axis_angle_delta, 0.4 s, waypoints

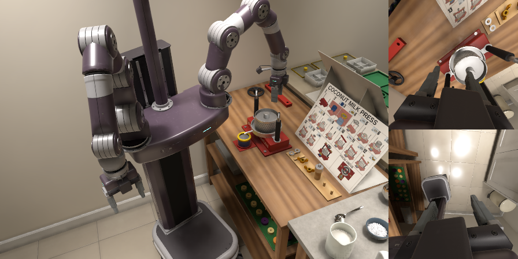R 281 -319 1098, 1 0 -100, -1 -100 0, 78. L 64 542 980, 1 -1 -100, 44 -90 2, 60. Base. Camera 931 -422 1831, -68 38 -63, 56 82 -11

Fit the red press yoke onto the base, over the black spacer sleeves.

right position: 0.0 0.0 0.0; rotation: -0.98 -0.20 0.00 0.1
left position: -11.6 10.2 -6.3; rotation: 0.03 0.04 -1.00 18.2
base: 0.0 0.0 0.0
